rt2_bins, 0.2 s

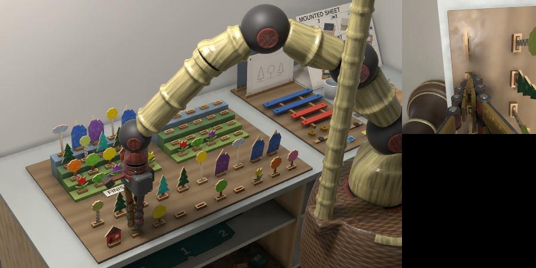R 194 628 59, -1 0 -100, 95 33 -1, 3. Base. Camera -1031 849 1155, 80 -26 -55, -28 -96 4

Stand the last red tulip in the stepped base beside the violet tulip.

0 129 127 147 128 128 128 255 128 128 128
